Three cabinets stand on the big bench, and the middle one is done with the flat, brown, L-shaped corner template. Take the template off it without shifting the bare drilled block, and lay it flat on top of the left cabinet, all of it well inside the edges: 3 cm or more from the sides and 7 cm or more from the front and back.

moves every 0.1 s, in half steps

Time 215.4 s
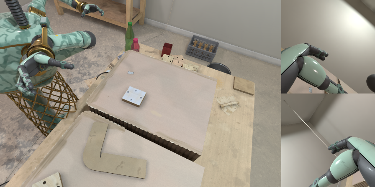C553 R460572312584488447446484417080t513490603i518589604m503590605e456608396 L450617464515497401402514485081t513510603i518411604m503411605e369616519

R497500497 L496500498
Rm500499500
Ri498500500m500484499
Ri496500500m500463488
Ri496500500m501453468 L499498498
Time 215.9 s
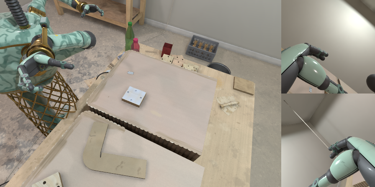C553 R460572312584488447446484417073t513490603i515589604m503563600e456608396 L450617464515497401402514485081t513510603i518411604m503411605e369616519

Ri497500500m502464463
Rm501483472
hold
Rm500498494 L496500498
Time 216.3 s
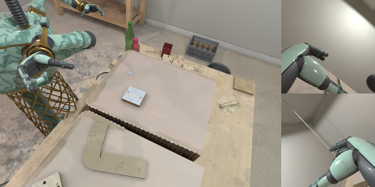C553 R460572312584488447446484417060t513490603i513589604m505537566e456608396 L450617464515497401402514485081t513510603i518411604m503411605e370616519

Rm500500496
R498516494503500503500
R500538487507498508500
R506564479510496512500
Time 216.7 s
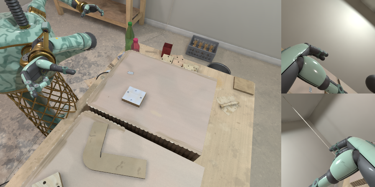C553 R461577310585493448448485416061t513489603i513589604m505537563e457610395 L450617464515497401402514485081t513510603i518411604m503411605e369616519

R514586477514494519500
R520598477515492524500e516550476
R520602477515490527500e521572463
R519604479515490527500e515590453
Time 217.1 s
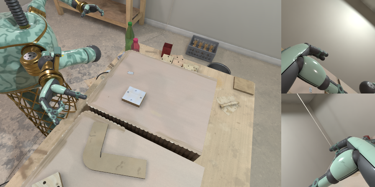C553 R466599306588513454456485412061t513489603i513589604m505537563e461620389 L450617464515497401402514485081t513510603i518411604m503411605e369616519

R516602478517490525500e506596452
R516602478517490525500e495594457
R514602480517490525500e483596459
R513602481517488525500e471598457
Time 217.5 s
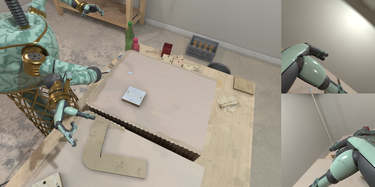C553 R470622302586535463465488407061t513489603i513589604m505537563e460642379 L450617464515497401402514485081t513510603i518411604m503411605e369616519

R513602481518488527500e462592462
R510602481517488525500e461574476
R507604481515488527500e459562480
R507604481515486527500e460554484
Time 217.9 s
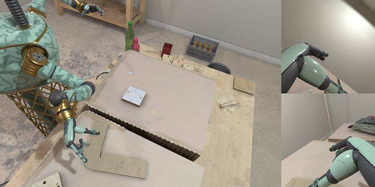C553 R472643299581552474475492404061t513489603i513589604m505537563e452659372 L450617463515497401402514485081t513510603i518411604m503411605e369616519

R507604481515486524500e465540488
R505590485514488519500e467534489
R505572490512490516500e465532488
R502544493506494510500
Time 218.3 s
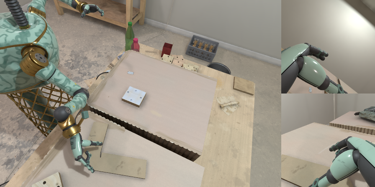C553 R474663296574566488485499401061t513489603i513589604m505537563e444667369 L450617463515497401402514485081t513510603i518411604m503411605e370616519

R499518496502498506500
hold
hold
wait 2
R497498500
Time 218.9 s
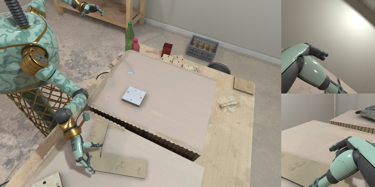C553 R474665295572569489486499401061t513489603i513589604m505537563e443668368 L450617464515497401402514485081t513510603i518411604m503411605e370616519

R496498501
R496498501
hold
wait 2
Re516486510
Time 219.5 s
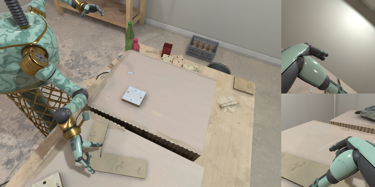C553 R473665296572569489485499401061t513489603i513589604m505537563e443668368 L450617464515497401402514485081t513510603i518411604m503411605e370616519

Re533472517
Re537466518
Re533464517
hold
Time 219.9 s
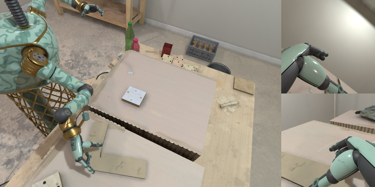C553 R473665295572568489486499401061t513489603i513589604m505537563e450661371 L450617464515497401402514485081t513510603i518411604m503411605e370616519

hold
R497500500
hold
hold
R516516500
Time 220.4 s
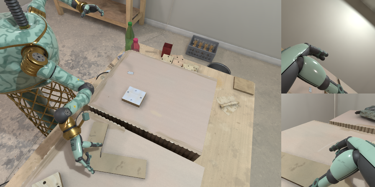C553 R474665295572568489485499401061t513489603i513589604m505537563e450660372 L450617463515497401402514485081t513510603i518411604m503411605e369616519

R533532498e484520512
R531538497499500498500e474530507
R523538496e474528504
R514532498e479522503
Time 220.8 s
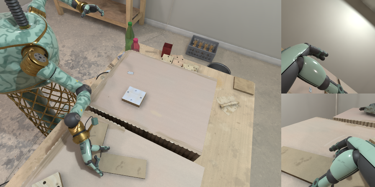C553 R480673295572568489486499401061t513489603i513589604m505537563e446665373 L450617464515497401402514485081t513510603i518411604m503411605e369616519

R504524499e482518500
R500520500e484514500
R498516501e486512499
hold
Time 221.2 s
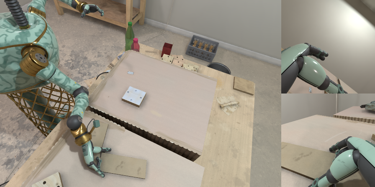C553 R481677295572568489486499401061t514489603i513589604m505537563e442669373 L450617464515497401402514485081t513510603i518411604m503411605e369616519

R497502500
hold
Rt498500500
Rt498504501i500496501
Rt498512501i499489501
Ri499487501
Rt498514501i499487501
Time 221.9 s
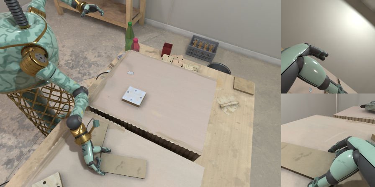C553 R481677295573568489486499401050t515496604i513581605m505537563e442669373 L450617464515497401402514485081t513510603i518411604m503411605e370616519

Rt498506501i500494501
Rt499518501i501482501m501500497
Rt500530499i502470498
Rt500534498i502467497
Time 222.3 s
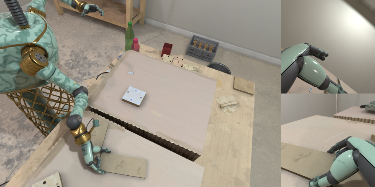C553 R481677295573568489485499401044t515500605i513577606m506537560e442669373 L450617464515497401402514485081t513510603i518411604m503411605e370616519

Rt500535496i502466495m500500497
R500500497
R500494497m500500497
R500488497m500500497
R499480498
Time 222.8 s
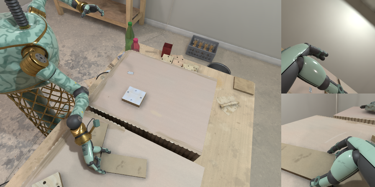C553 R481676295572568489486499401044t513501605i513577606m506537556e443669372 L450617463515497401402514485081t513510603i518411604m503411605e370616519

R496472501
R494464502t503534496m500500498
R496464501
R498470501
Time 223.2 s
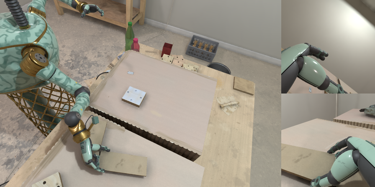C553 R481669295572568489486499401044t512501605i513577606m506537554e445666371 L450617463515497401402514485081t513510603i518411604m503411605e369616519

R498482501t504534496m500501499
R497492500
hold
hold
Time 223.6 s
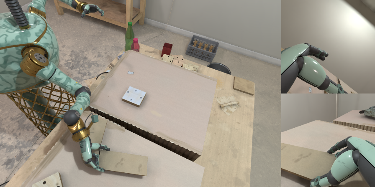C553 R481667295572568489485499401044t513501605i513577606m506538553e446666370 L450617463515497401402514485081t513510603i518411604m503411605e369616519

hold
hold
Rt505534496
R498500504
hold
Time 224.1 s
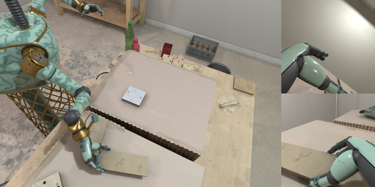C553 R481667295572568489486499401044t515500605i513577606m506538553e446666370 L450617463515497401402514485081t513510603i518411604m503411605e369616519

hold
hold
R509488516502496499500
R524480537502494499500
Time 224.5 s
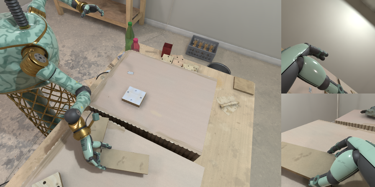C553 R482667296573568490487499401044t516501605i513577606m506538553e446665371 L450617463515497401402514485081t513510603i518411604m503411605e369616519

R540482558500490500500
R551488575500484500500t501534496i502466495
R557492581500480500500
R557496581500480500500
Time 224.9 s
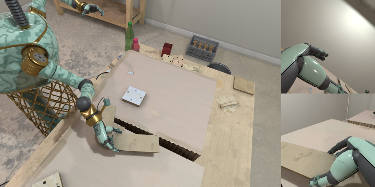C553 R495664314573568498499499400044t516501605i512577606m506538553e447664381 L450617464515497401402514485081t513510603i518411604m503411605e369616519

R557496578502480499500
R555496576502480499500
R557498578502480499500
R558498579502480499500
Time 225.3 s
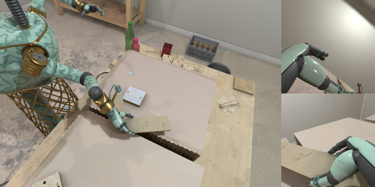C553 R506663329573568508512499401044t515501605i512577606m506538553e446662390 L450617464515497401402514485081t513510603i518411604m503411605e369616519

R557498578500480500500
R557498578500480500500
R557498578502480499500t500534496
R557500578502482499500
